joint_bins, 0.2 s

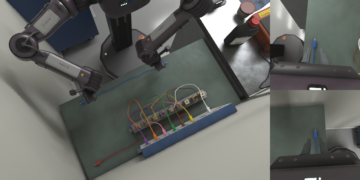R joints 108 63 -134 112 -80 -20 47, 391 -422 72, 1 -42 -91, -100 -3 0, 26. L joints 107 -9 -130 96 -71 17 98, 390 60 65, 0 42 -91, 100 0 0, 26. Torso joints 736. Base. Camera 685 -252 1143, -19 9 -98, 44 90 0

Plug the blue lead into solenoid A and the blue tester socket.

125 129 127 125 132 126 130 60 128 128 128 129 128 128 129 60 128 128 128 128
